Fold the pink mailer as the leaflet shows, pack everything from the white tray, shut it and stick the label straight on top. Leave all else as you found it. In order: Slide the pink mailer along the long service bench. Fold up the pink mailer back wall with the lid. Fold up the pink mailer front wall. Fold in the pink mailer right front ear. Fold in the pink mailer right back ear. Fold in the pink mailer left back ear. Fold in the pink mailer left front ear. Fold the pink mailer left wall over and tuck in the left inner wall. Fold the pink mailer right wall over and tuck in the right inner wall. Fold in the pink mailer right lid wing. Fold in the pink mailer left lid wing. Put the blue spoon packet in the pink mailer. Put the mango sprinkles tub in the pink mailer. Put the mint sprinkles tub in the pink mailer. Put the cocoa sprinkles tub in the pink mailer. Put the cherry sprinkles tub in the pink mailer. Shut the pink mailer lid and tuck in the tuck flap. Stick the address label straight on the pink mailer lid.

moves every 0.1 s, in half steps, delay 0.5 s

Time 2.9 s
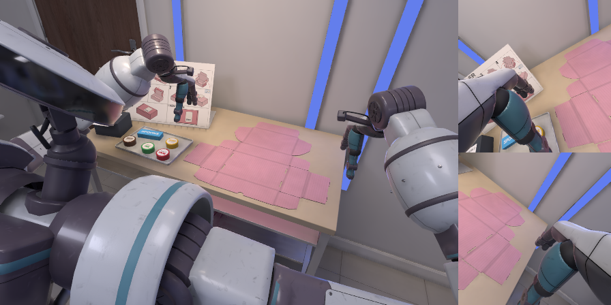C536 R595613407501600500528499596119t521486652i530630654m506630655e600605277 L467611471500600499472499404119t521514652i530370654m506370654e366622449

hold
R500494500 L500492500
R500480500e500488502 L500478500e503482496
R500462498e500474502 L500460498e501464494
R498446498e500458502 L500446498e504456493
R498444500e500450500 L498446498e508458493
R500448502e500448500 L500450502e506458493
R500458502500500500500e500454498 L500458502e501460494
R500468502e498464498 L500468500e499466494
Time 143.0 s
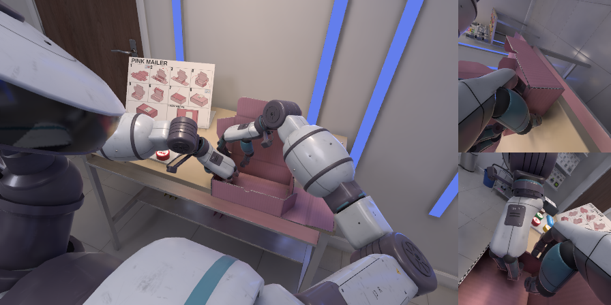C536 R513637434496599514411490545046t521524653i530593654m505590654e588622324 L502654429507582557406486533004t523454653i530429654m506430654e363612412

Li500499500m500499500
Lt500500499m500499500
Lt500502500i500497500m500497500
Ri500492499 Lt499507500i500493500m500492500
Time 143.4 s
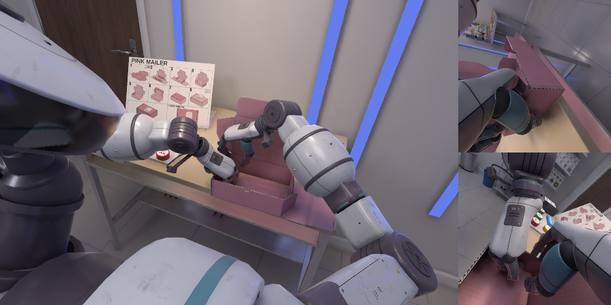C536 R513637434496599514411490545046t521524653i530593655m506590655e588622324 L502654429507582557406486533005t523455653i530429654m506429654e363612412

Rm500508502 Lt499512500i500488499m500490500
Ri500491499 Lt499509500i499488499
Li499491499
Li499495500
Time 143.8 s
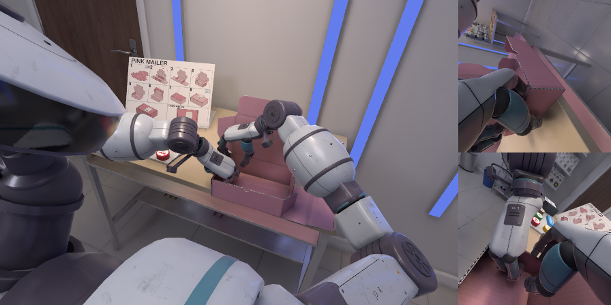C536 R513637434496599514411490545047t521524653i530593655m506590655e588622324 L502654429507582557406486532009t523456653i530427655m506428654e363612412

Rm500509502 Li500501501
Ri500490498 Li500505501m500499500
hold
Li500504500
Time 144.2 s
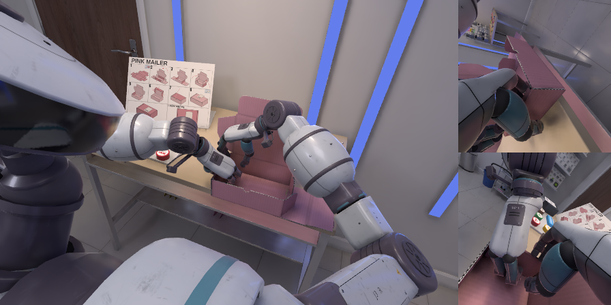C536 R513637434496599514411490545047t521524653i530593655m506590654e588622324 L502654429507582557406486532032t522467653i530413654m506417654e363612412

Ri500489498m500510502 Li500504500
Ri500489499
Rm500511502
Ri500488499
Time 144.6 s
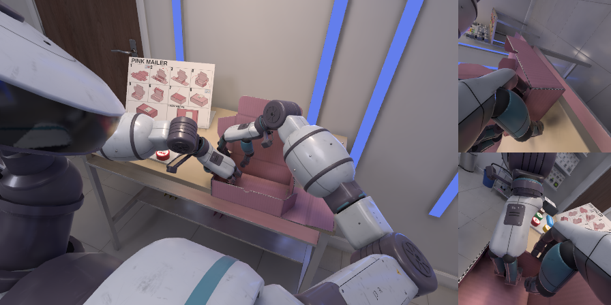C536 R513637434496599514411490545046t521524653i530593655m506590654e588622324 L502654429507582557406486532033t522468653i529413655m506416654e363612412

Li501502499m500501500
hold
Ri500487498m500511503
Lt500501500i500501500m500499500
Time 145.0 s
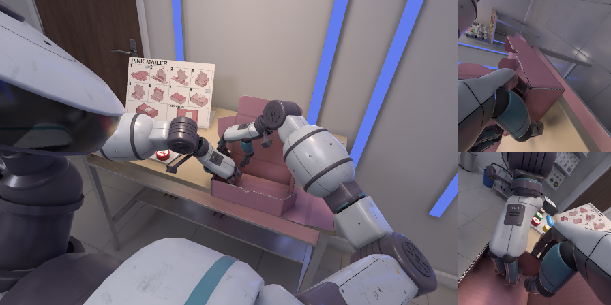C536 R513637434496599514411490545047t521524653i530593654m506590654e588622324 L502654429507582557406486532032t522468653i530416655m506416654e363612412

R502520500 L506498501493502494500t500505500i500496500m500495500
R502502500i500486498 L514490501481506486500t500508500i500492500m500492500
R500486500 L512486500476510479500t500510500i499487500m500490500
R500470500m500511503 L502488500481516474500t500509500i499486499m500491500
R500472498i500496499m500498499 L495490497486520470500i499490499
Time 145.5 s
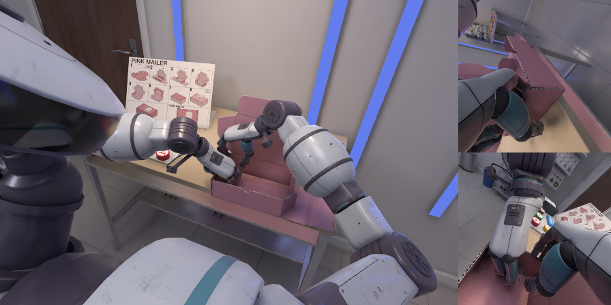C536 R513637434496599514411490545047t521524653i530593655m506591654e588622324 L502654429507582557406486532031t522468653i530417654m506417654e363612412

R498482500i500508501m500491498 L493492496488520469500i500494499
Ri500511502m500491498 L495494497490518471500i500498500
L496496499491514476500i500501501
R502502500 L498496500490512480500i500502501
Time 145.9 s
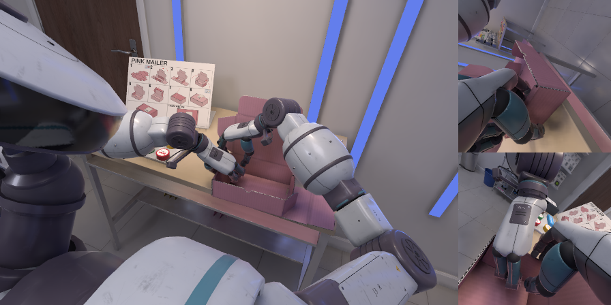C536 R513636434497599512411492545046t521524653i530584654m506598656e588620325 L505652429517586548407498537047t521475653i530408655m506409654e360612411

Ri500502500 L498496498492512482500i501504501
L498496498495510485500i501504500
L498498500496506489500i501504500
L500498500497504493500i500503500
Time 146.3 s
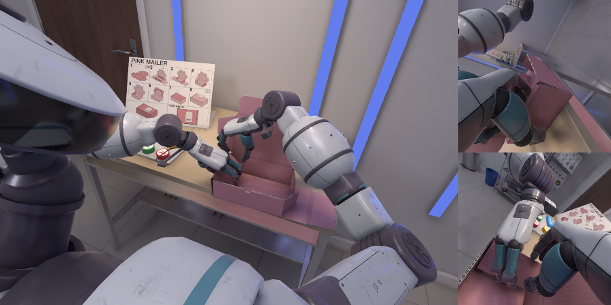C536 R513632433499599512411493545045t521525653i530587654m506593655e588618326 L505650427541584536415521548061t521481653i529397653m506403654e350613406

Li500503500
hold
hold
hold
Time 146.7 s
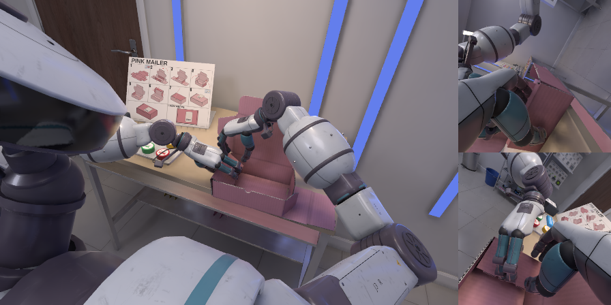C536 R513632434499599512411494545046t521525653i530591655m506592655e588618326 L505649427554579527423535553060t521481653i530400655m506403654e347617403

Li499501500
hold
L498500498
Li500501500
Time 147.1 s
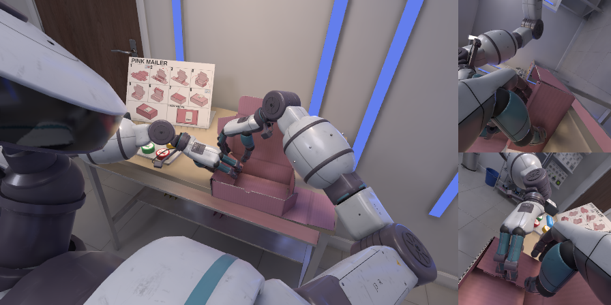C536 R513632434499599512411494545047t521525653i530591655m506592655e588618326 L505648427557578525425538554058t521481653i530403655m506403654e347619402

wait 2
L500502500501496504500t500498500m500502500
L500504498502490509500t500495500m500505500e500474512
L502502500504490511500
L502504502505492513500t500496500m500504500
L502504502505492513500t500496500m500504500
L502504502506492511500t500502500m500504500
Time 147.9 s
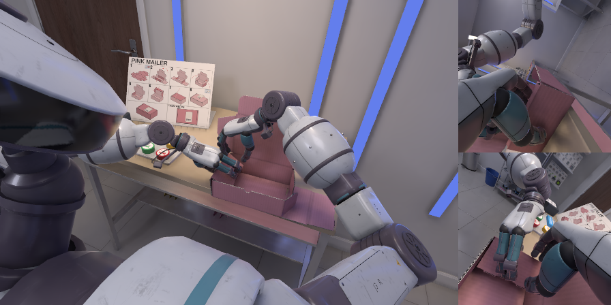C536 R513632434499599512411494545047t521525653i530591655m506592655e588618326 L505648426557578526425537554058t521481653i529403655m506403654e347619402

L502506502506492511500m500504500
L502504502505492513500m500504500e514484513
L502504502505492513500m500504500
L500504502506492511500m500504500
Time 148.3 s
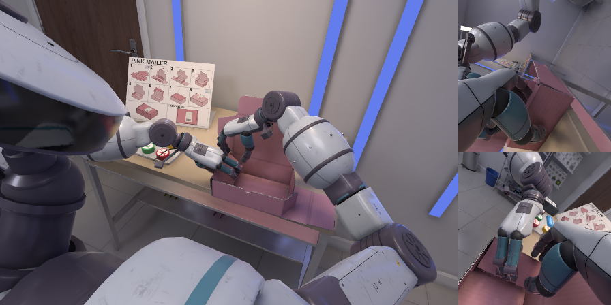C536 R513632433499599512411494545047t521525653i530591655m506592655e588618326 L505649427549581531419530550051t522477653i529403655m506408654e347614405

L500504502506492511500t500495500i500503500m500501500
L500504502506492511500t500493500i500504500
L500506502506492511500
L500506502506492511500t500495499i500504499m500502499
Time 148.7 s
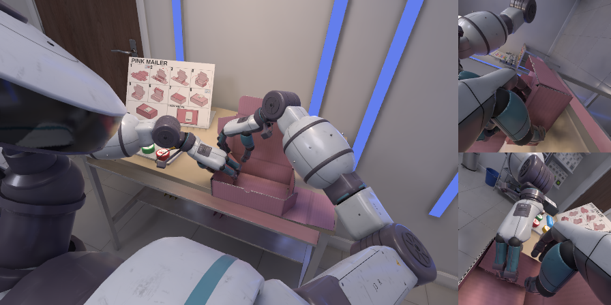C536 R513632433499599512411494545047t521525653i530591655m506592655e588618326 L504650427540584537414521546050t521479653i529403655m506413654e350611407

L500506502506494511500t500496499i500504499m500503499
L500506502506494511500m500503500
L500506502504492511500t500498500
L500504502504492511500t500498500i500502500m500502500
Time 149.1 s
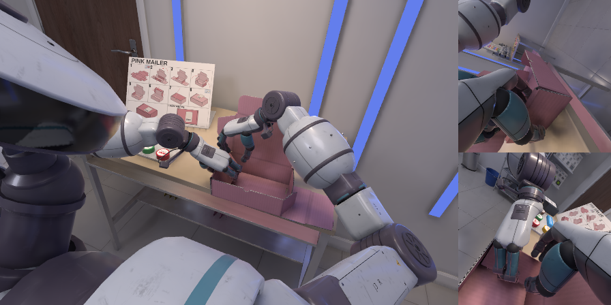C536 R513632433499599512411494545047t521525653i530591655m506592655e588618326 L504651428530585543410511541045t521475653i529406655m506415654e353610409

L500504502506494509500t500497500m500502500
L500504502506494509500t500497500i500502500m500503500
L498504502504494509500t500496500i500503500
L498504502503494507500t500495500i500504500m500503500
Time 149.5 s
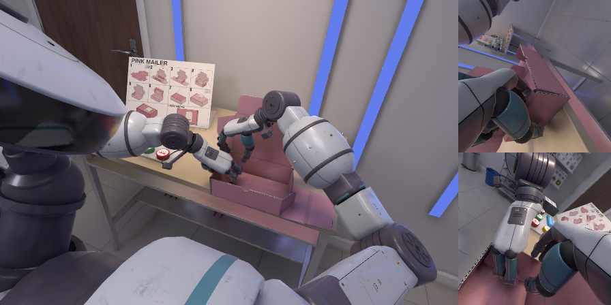C536 R513632433499599512411494545047t521525653i530591655m506592655e588618326 L504652429521586547407502537036t522470652i529410654m506417654e357610410

L498504502503494507500t500494499i500504500m500504499
L498502502505494507500t501494499i500505500m500505499
L498502502503496507500t501493498i500505499m500505499
L500502500503498505500t501493498i500505499m500505499
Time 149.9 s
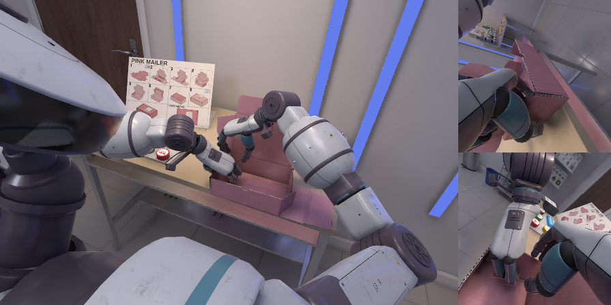C536 R513632433499599512411494545047t521525653i530591655m506592655e588618326 L503653429512585551406494532032t522468652i529412654m506419654e360610412

L500502500502498502500t501493498i500504499m500505499
Lt501493499i500503500m500505499
Lt501493499i500503500m500505499
Lt501493498i500504499m500506498
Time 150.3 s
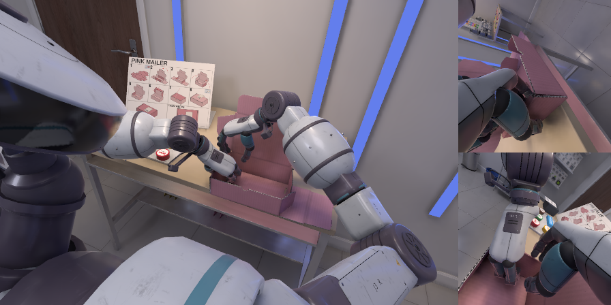C536 R513632434499599512411494545047t521525653i530591655m506592655e588618326 L502654430505584554405488528023t522463652i529417654m506422654e363610413

Lt501492498i500505499m500507498
Lt501492498i500504499m500507498
Lt500492498i500504499
Lt501491498i500504499m501508497
